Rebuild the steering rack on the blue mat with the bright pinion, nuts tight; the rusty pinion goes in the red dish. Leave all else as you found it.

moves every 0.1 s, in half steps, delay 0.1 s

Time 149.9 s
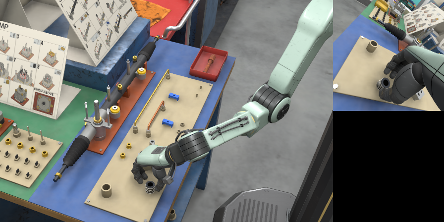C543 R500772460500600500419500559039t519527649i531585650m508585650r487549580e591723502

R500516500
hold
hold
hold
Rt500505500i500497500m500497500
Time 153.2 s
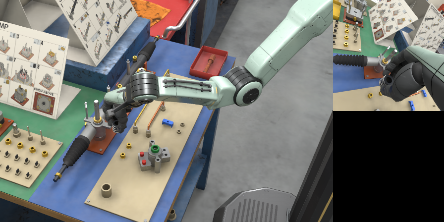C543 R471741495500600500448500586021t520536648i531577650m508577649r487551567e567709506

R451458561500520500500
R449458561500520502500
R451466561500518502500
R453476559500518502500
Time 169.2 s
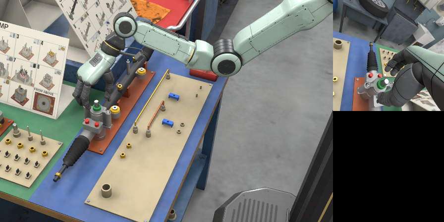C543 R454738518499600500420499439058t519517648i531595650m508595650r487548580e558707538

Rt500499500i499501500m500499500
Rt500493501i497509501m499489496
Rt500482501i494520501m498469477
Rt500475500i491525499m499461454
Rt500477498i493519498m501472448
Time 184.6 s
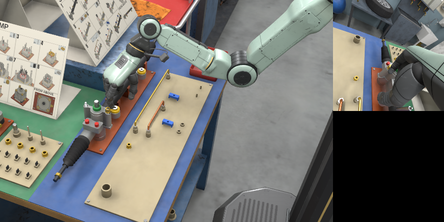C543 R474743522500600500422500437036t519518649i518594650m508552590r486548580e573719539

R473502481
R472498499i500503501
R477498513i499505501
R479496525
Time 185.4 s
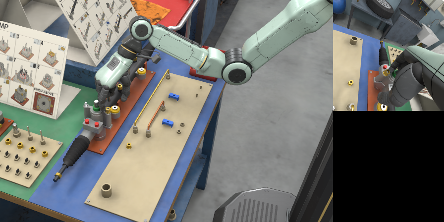C543 R468743521500600500423500437040t519518649i518601650m508552590r486548580e569716539

R538502496i501494499
R525502477
R508502464i501498500
R486500469i501501500
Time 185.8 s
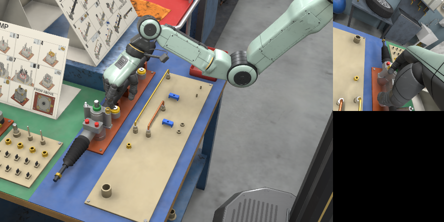C543 R474743522500600500422500437036t519518649i519593649m508552590r486548580e574719539

R477502479i500503501
R482500493i499504501
R492500500i499505501
Ri499505500
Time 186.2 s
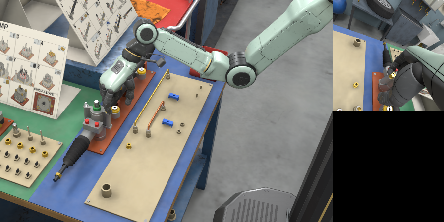C543 R471744517501600500423501437035t519518649i520592650m508552590r486548580e571718537

hold
R496500504
R488498509i498502500
R483496515
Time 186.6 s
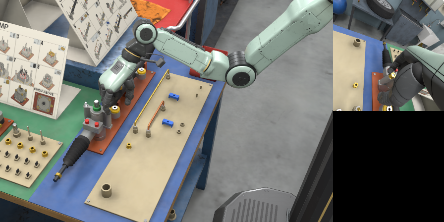C543 R471744517501600500423500437037t519518649i520595650m508552590r486548580e571717537

R481496523
R489500529i499498500
R502500532i500496500
R515502527i500494500
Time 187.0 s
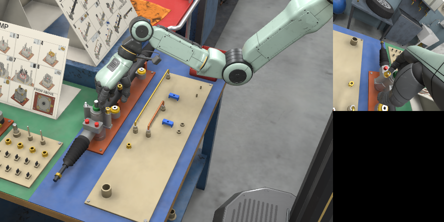C543 R468743520500600500423500437039t520518649i518601650m508552590r486548580e568716539

R529502513i501494500
R536502496i501493500
R527502477i501496500
R510504463
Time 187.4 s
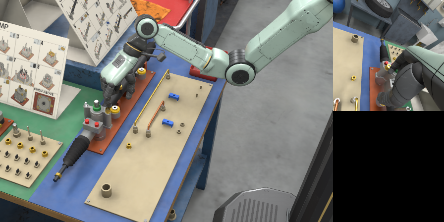C543 R473743524500600500422500437036t519518649i519593650m508552589r486548580e572718540

R488502471i501500500
R475500481i500503500
R472498499i500504500
R475498513i499506500
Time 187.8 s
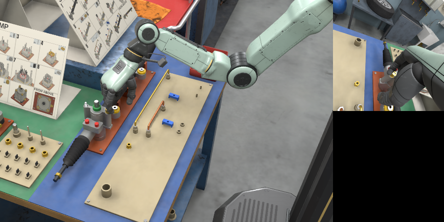C543 R472744517501600500423501437034t519518649i521589650m508552590r486548580e572718537

R479498523i498508500
R484498531i497506500
R498500536i497500499
R514502533i498496500
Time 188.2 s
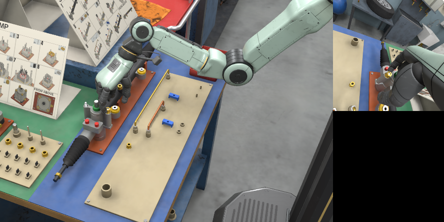C543 R468743519500600500423500436039t519518649i520601650m508552590r486548580e568716538

R531502516i499494500
R538502496i500495500
R525502475i500496500
R508502462i500497500
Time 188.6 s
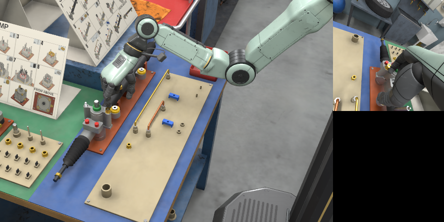C543 R473744524500600500422500438037t519518649i518596650m508552590r486548580e573718540

R488500467
R475502479i500503500
R470500498i500507501
R473498511i499509501
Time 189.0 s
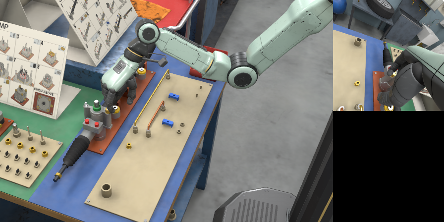C543 R472744517501600500423500437033t519518649i520587649m508552589r486548580e572718537

R477496523i498510501
R482498531i496511500
R494502538
R512502535i497497499
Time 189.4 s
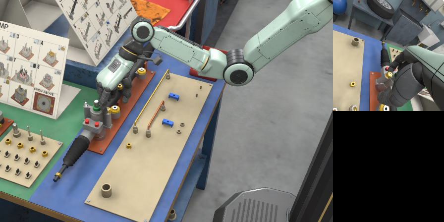C543 R469743519500600500423500436040t519518649i520601650m508552590r486548580e569716538

R529500517i499494500
R536500494i500495500
R525502475i500496500
R506504462i500498500
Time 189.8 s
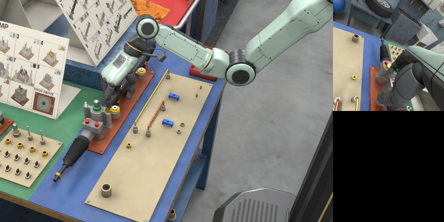C543 R473743524500600500422500437037t519518649i518596650m508552590r486548580e573719540

R486502467i500499500
R473502481i500503500
R470498498
R473498511i499508500
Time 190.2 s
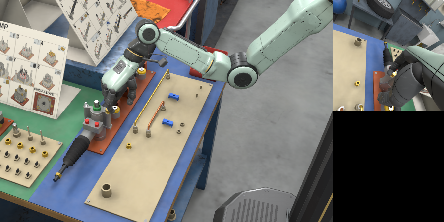C543 R472744517501600500423500437033t519518649i520589649m508552589r486548580e572718537

R475496523i498510501
R480496531i496511501
R490498541i496506500
R508502538i497498499
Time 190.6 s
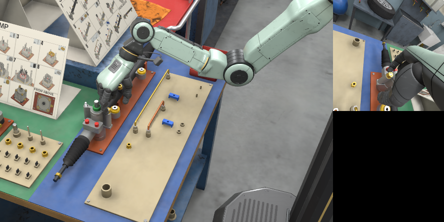C543 R469743519500600500423500436040t519518649i521601650m508552590r486548580e569716538

R529502519i499494500
R538500494i500495500
R525500473i500496500
R506504462i500498500
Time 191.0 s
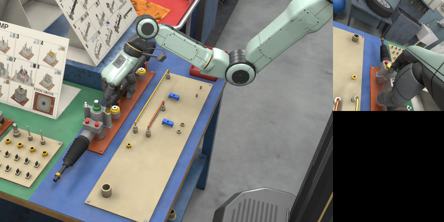C543 R473744524500600500422500437038t519518649i518596650m508552590r486548580e573719540

R484502467i501500500
R473502479
R470498498i500505500
R473496511i498507500
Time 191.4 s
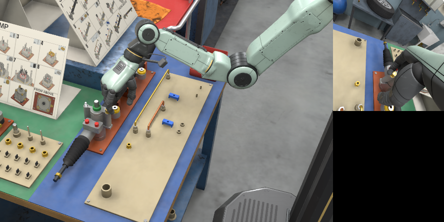C543 R472744517501600500423501437034t519518649i521590650m508552589r486548580e572718537

R472498509i497508500
R474500501i496507500
R482500501i497504500
R494500498i500499500
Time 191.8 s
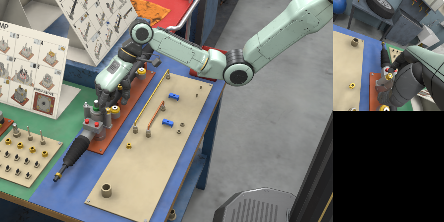C543 R468744517501600500423501436038t519518649i519597650m508552590r486548580e568715537

Ri501497500
hold
hold
hold
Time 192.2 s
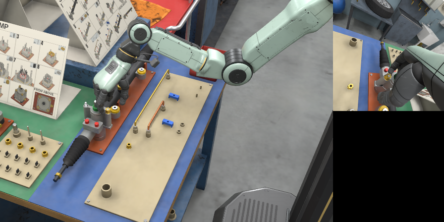C543 R467744517500600500422500437037t519518649i519596650m508552590r486548580e568715537

hold
R498500500
hold
R500500500
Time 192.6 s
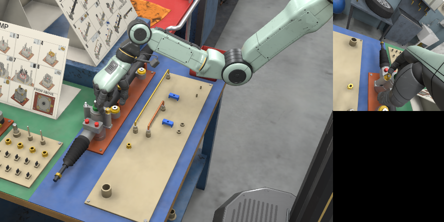C543 R467744517500600500422500437037t519518649i519595650m508552590r486548580e568715537

hold
hold
R492500494500478500500t500503500i500496500
R483500489500458500500t500506500i500493500
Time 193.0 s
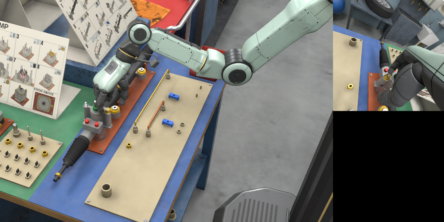C543 R466744517500600500422500437037t519518649i519595650m508552590r486548580e568715537

R481500487500454500500t500510500i500490500
R485502489500460500500t500500501i500499500
R492500494498476500500t501510498i502489498m500500498r500500499
Rt500499500i500498500m500501500r500500501
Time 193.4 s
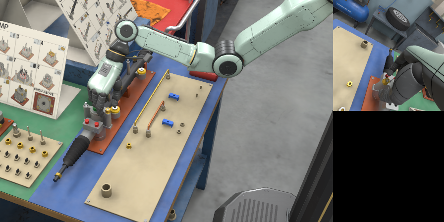C543 R463745514500600501446501416026t519525649i519588650m508552589r486548580e558707538

Rt500503500i500496500
Rt500502500i500499500r500500501
Rt501521495i502481495m500500498r500500497
Rt499500500i499500500m500500501r500500499
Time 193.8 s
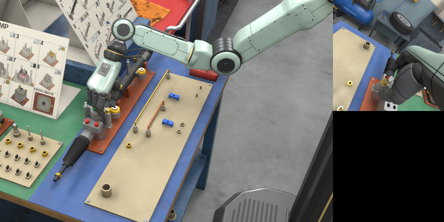C543 R463744514500600500449500414022t520527649i520584650m508553589r486548580e557706539

Rt499499501i499501501m500500501
Rt499496503i499504503
Ri500499501r500500501
Rt500505500i500496500
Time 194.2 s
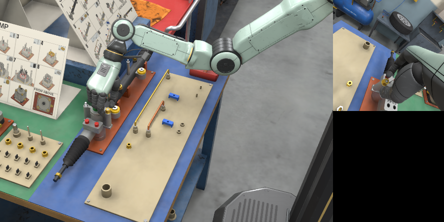C543 R463744514500600500449500414016t519532649i520580650m508553590r486548579e557706539

Rt500507500i500494500
hold
Rt500505500i500495500
Rt500505500i501494500
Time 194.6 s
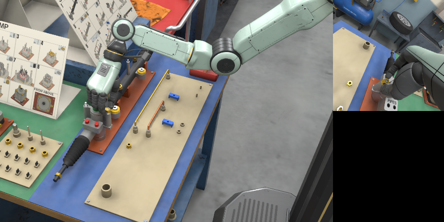C543 R463744514500600500449500414006t519539649i521575650m508553590r486548580e557706539

Rt500501500i501494500
Rt501504499i501496499
Rt502517494i503484494m500500497r500500498
Rt503529488i505474488m500500496r500500496
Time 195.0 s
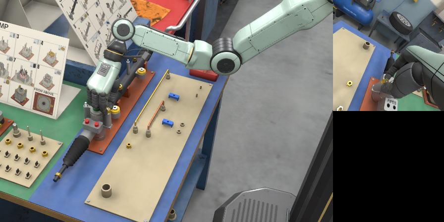C543 R463744514500600500449500414002t519540649i522571651m508553590r486548580e557706539

Rt504533486i506469486
Ri503469485m500500496r500500496
Rt509530487m500500496r500500497
Rt512531487r500500497
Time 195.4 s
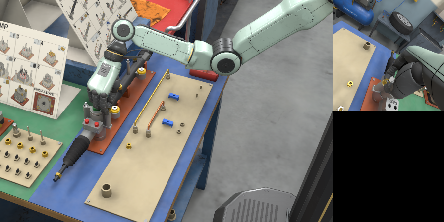C543 R463745514501600499449500414000t513544648i522569650m508553584r486548575e558706539

R496498502502508500500m500500496r500501497
R496498502502520500500
R498498502500532502500t513532487i505471487m500500496r500501497
R498498502500542502500
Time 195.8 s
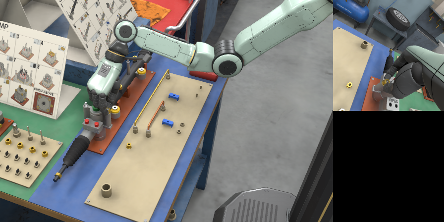C543 R463745514501600500441500419000t513543648i522569650m508553580r486549571e559708538

R496498502500548500500t515532487m500500497r500501497
R496498502500550500500
R498498504502550502500t518532487m500501498r500501498
R498498504502550502500
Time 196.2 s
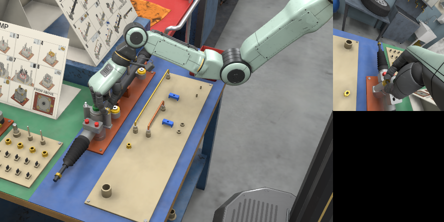C543 R463745514501600499417500445000t511543647i523568650m508553577r486550568e566714535

R498498504502546500500t520532486i504473487r500501499
R498498504500536500500
R498498504500524502500t522533486
hold
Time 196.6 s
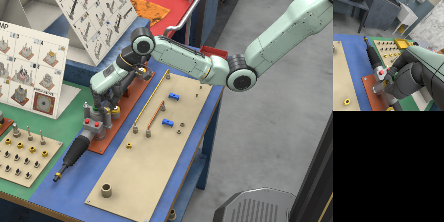C543 R463745513501600499404500471000t510543648i522568649m508554576r486551567e570717532

R500498504502504500500i505474488
R500498504
hold
Rt510518495i501486495
R500500502t499500500i499500500
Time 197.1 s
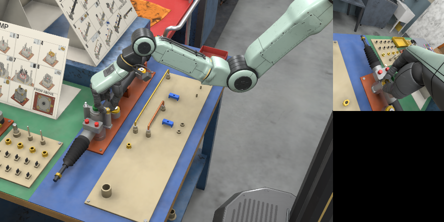C543 R463745514500600500404500474000t515542648i523569650m508554576r486552567e571717532

Rt499499500i499500500
Ri500501500
R500502502t501500499
Rt501499499i500500499
Rt501495500i499504499m500500501r500500501
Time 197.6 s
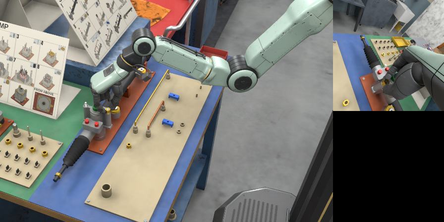C543 R463745514500600500403500474004t513540648i522571650m508554576r486552567e571717531

Rt504491500i498509499m500500502r500498506
R502486500t505492501i498513500m500499508r500497508
R500460500i499507501m500499505r500497508
R504450498500494500500i500501501m500499509r500499506
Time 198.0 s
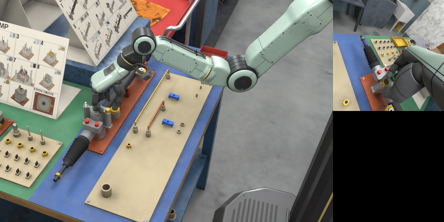C543 R463743514500600500403500474017t518532648i520582649m508553581r486549574e571717531

R512462493500486500500t501500500m500500506r500500504
R520484491500478500500i500498500m500500506r500500503
R526500491500472500500
R527512489500468498500m500500502r500500501
